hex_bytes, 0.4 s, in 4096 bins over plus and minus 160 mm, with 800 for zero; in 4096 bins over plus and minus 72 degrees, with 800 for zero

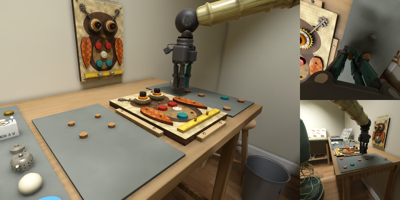R 133 170 690, 0 100 1, 71 -1 71, 17. Camera 1008, 1 34 94, 100 -3 0

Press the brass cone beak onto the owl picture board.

7384D26B180B7FA9E2FFF
